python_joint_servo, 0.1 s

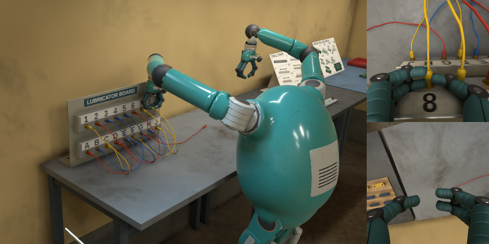R joints 105 77 -63 98 108 -106 -41, 450 -278 304, 5 0 -100, 1 100 0, 24, tips 0 -21 129, 12 20 130, -12 20 130. L joints 110 49 -93 65 107 -83 -49, 603 195 180, 7 1 -100, -7 100 1, 5, tips 0 13 129, 12 -9 130, -12 -9 131. Torso joints 472. Base. Camera -936 1337 861, 70 -61 -36, -64 -76 5
right.servo_j([1.827, 1.347, -1.104, 1.717, 1.881, -1.844, -0.709])
right.gripper.move(0.024)
right.move_thumb(0.000, -0.021, 0.129)
right.move_index(0.012, 0.020, 0.130)
right.move_middle(-0.012, 0.020, 0.130)
left.servo_j([1.925, 0.858, -1.618, 1.129, 1.867, -1.449, -0.862])
left.gripper.move(0.005)
left.move_thumb(0.000, 0.013, 0.129)
left.move_index(0.012, -0.009, 0.130)
left.move_middle(-0.012, -0.009, 0.131)
torso.move(0.472)
base.move(0.000, 0.000, 0.000)

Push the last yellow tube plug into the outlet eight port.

right.servo_j([1.826, 1.340, -1.107, 1.707, 1.878, -1.844, -0.715])
left.servo_j([1.922, 0.842, -1.616, 1.086, 1.863, -1.446, -0.884])
left.gripper.move(0.000)
left.move_thumb(0.000, -0.006, 0.115)
left.move_index(0.012, 0.006, 0.120)
left.move_middle(-0.012, 0.008, 0.120)
